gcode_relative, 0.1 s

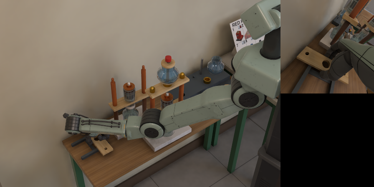R 663 256 29, 15 -3 -99, -17 -99 0, 51, tips 20 20 149, 31 90 150, 8 90 150, -13 49 78. Base. Camera -410 994 1509, 53 -51 -68, -71 -71 -2

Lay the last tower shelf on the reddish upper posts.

G91 G1 X0.0 Y0.0 Z0.0 A0.0 B0.0 C0.0 S35.5
M100 (thumb) 0.2 1.4 -0.5
M100 (index) -0.2 -1.8 -0.1
M100 (middle) 0.0 -1.4 -0.2
M100 (ring) 0.0 -0.2 -1.3
